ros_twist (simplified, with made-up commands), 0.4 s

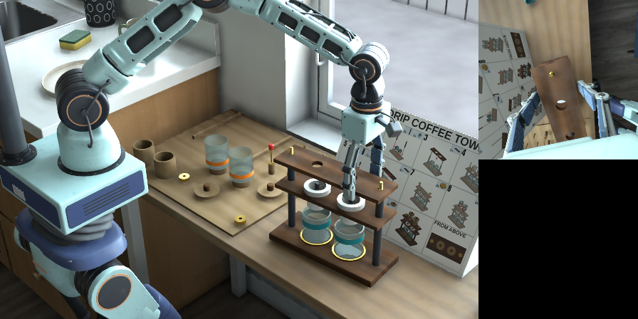R 417 -453 967, 0 1 -100, -99 -10 0, 92. Base. Camera -690 -1292 1881, 57 63 -53, 73 -69 -4

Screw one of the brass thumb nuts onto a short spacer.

twist: {linear: {x: 0.040, y: 0.078, z: 0.109}, angular: {x: -0.02, y: 0.00, z: 0.25}}
gripper: {position: 0.083}
cmd_vel: {linear: {x: 0.000, y: 0.000}, angular: {z: 0.000}}
